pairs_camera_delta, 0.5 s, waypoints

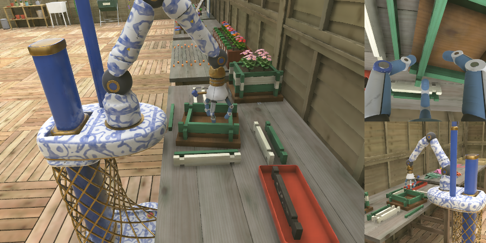R 144 -20 1092, 4 87 49, 41 -46 79, 63, tips 0 -28 147, 39 23 147, -39 22 146. Base. Camera 661, -5 -87 -49

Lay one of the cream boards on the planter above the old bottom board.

position x=+104 y=+2 z=-12 rotation rx=+1.3 ry=+30.1 rz=+16.1 grip=+1 thumb thumb_x=+0 thumb_y=+0 thumb_z=+0 index index_x=+0 index_y=+0 index_z=+0 middle middle_x=+0 middle_y=+0 middle_z=+0 | base forward=+0 left=+0 turn_left=+0.0
